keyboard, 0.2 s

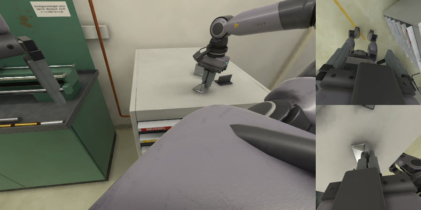R 206 286 473, 0 100 1, 67 1 -74, 9. L -193 122 123, 0 100 0, 64 0 77, 94. Camera 1324, 0 65 76, 100 0 0

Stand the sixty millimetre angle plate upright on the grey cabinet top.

R> f2 s1 z32
